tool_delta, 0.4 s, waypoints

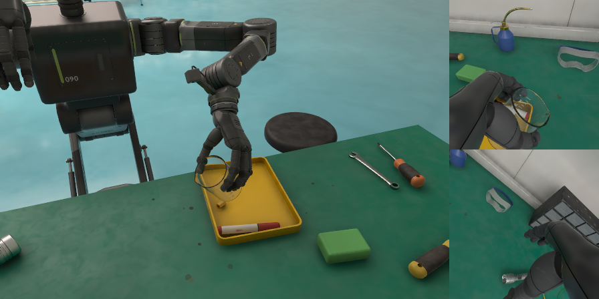R -326 225 556, 0 100 0, 34 0 -94, 96, tips 15 -12 123, 21 106 124, 4 106 125, -13 107 122, -28 104 102. L -18 460 559, -41 81 -42, -72 0 70, 62, tips 14 -9 124, 21 -85 126, 4 -86 125, -13 -87 121, -28 -82 109. Camera 588, 1 57 82, 100 -1 0

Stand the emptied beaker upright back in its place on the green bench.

R500500500 L564536558496552504485t500478497i500512500m500508499r500504500l500500500
